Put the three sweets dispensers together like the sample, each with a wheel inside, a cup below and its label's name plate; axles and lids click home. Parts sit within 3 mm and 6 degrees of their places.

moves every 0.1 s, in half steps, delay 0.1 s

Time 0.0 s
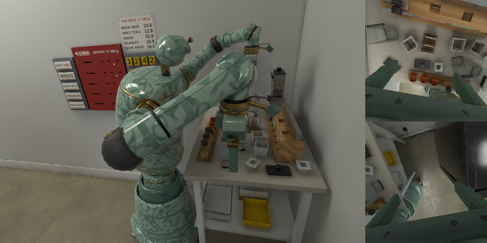C526 R522590363499600500473500404110e459564344 L574586512500600500474500403110e542547575

hold
R486500507
R467500516
R442498529 L497498501
R418498543
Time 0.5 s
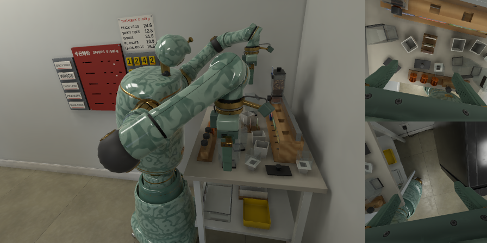C526 R515590367499600500473500404110e454565343 L574586512500600500474500403110e542547574

R404500552
R396500555
R410500548
R432500536
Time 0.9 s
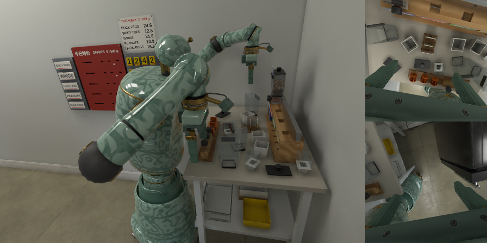C526 R495590378500600499473500404110e443571343 L574586512500600500474500403110e542547575

R446500529
R451498527
R455498524
R460498522
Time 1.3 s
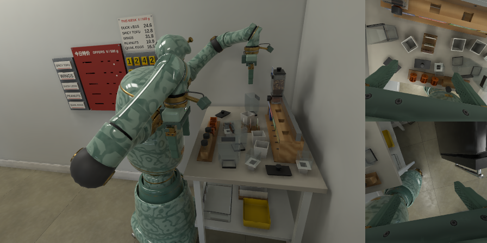C526 R484590383500600500473500404110e438573343 L574586512500600500474500403110e542547575

R466500518
R481500509
R492498503
hold
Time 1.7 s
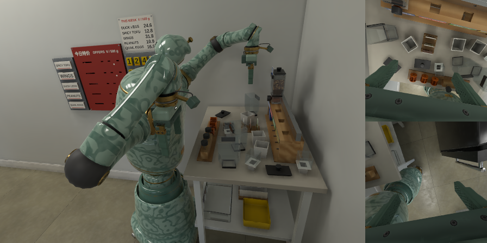C526 R480590386499600500474500404110e436573344 L574586512500600500474500403110e542547575

hold
B500499499
B500495491
B499486476
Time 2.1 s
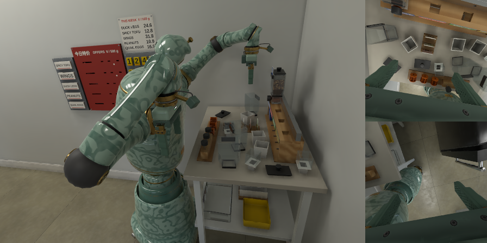C526 R479590385499600500473500404110e434573343 L574586511500600500473500404110e543547573

B497476460
B496468446
B495463437
B495461434
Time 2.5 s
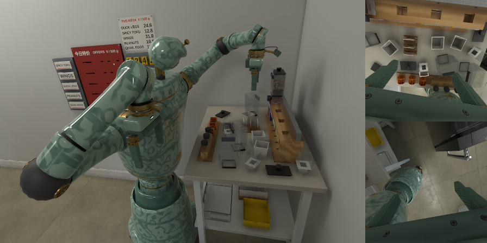C526 R458590368499600500458500409110e408573334 L571586478500600500459500409110e550547545

B495461434
B495464438
B496470448
B497478461
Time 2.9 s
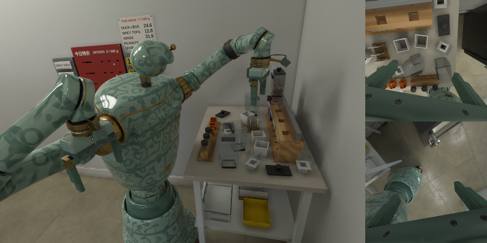C526 R429590353500600501442500418110e374573329 L561586440500600501443501418110e552547510

B499488478
hold
hold
hold
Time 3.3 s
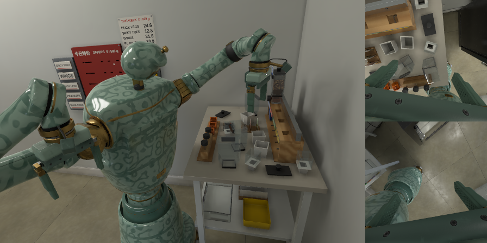C526 R424590351499600500439500421110e367573329 L559586433500600500439500420110e552547503

hold
hold
hold
hold
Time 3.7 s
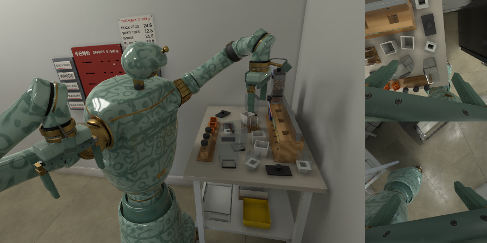C526 R424590351499600500439500421110e367573329 L558586433500600500439500420110e552547503

R499496502 L499496502
R497488501e494486504 L497486501e495484502
R497478501e490472509 L497474501e488468503
R497466503498500499500e486458512 L497464503e486458503
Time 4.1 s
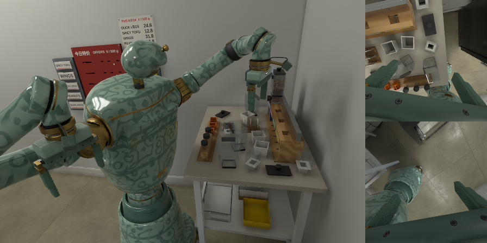C526 R424587351499600501439500421110e366570330 L558583433500600500439500420110e551543503

R497456503e489450511 L497456503498500499500e484452502
R499446502e495448507 L499446502e482446501
R499452502e498454504 L499450502e486452498
R500462500e497464501 L498462499e490460498
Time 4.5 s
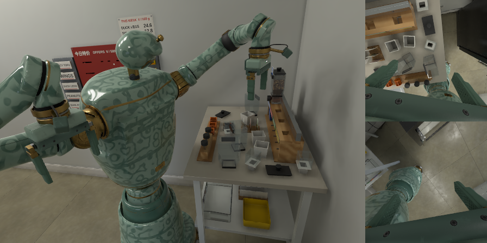C526 R423577352500600500439500421110e365559331 L558572433500600500439500420110e547532503

R500464500e497466501 L500464500e490460498
R500464500e497464501 L499464502e489460500
R499462502e497464503 L499462502e489460500
R499464502e499466502 L500464500e490462498
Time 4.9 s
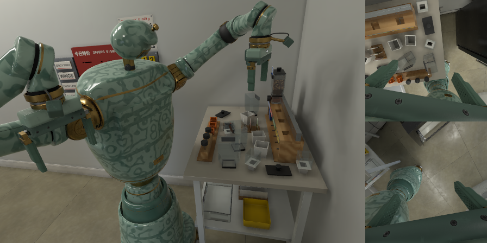C526 R423569352500600500439500421110e364550332 L558565433500600500439500420110e545524503

R500468500e497468501 L500468500e493466497
R500466500e497466503 L500468500e494464499
R500462500e497462503 L499462502e492460499
R500460500e497462503 L499460502e491458496
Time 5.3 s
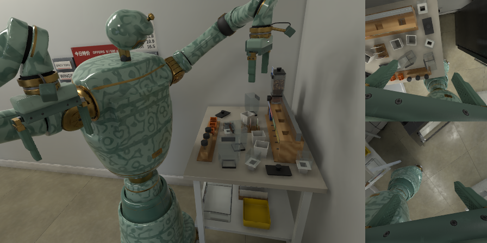C526 R423561352500600500439500421110e364542332 L558557433500600500439500420110e543515503

R500464500e497464503 L500464500e493462497
R500464500e497464503 L501464498e493462497
R500464500e497464503 L500464500e493462497
R500464500e499464502 L500464500e494464498
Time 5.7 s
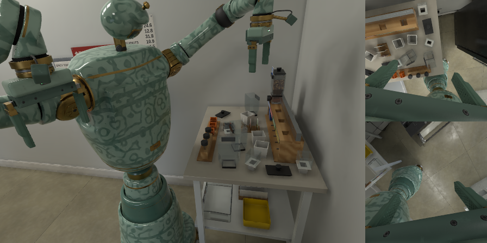C526 R423553352500600500439500421110e364534333 L558549433500600500439500420110e541507502

R500462500e499462502 L500462500e493462495
R502464501e498462504 L500466500e493462495
R502470501e497466503 L500472500502500501500e495466496
R500480500e495474502 L500480500e499472497
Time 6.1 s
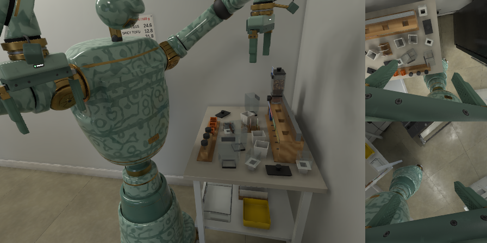C526 R424546352499600500439500421110e364526333 L558542433500600500439500420110e540499502

R501490498502500501500
L500500500
hold
hold
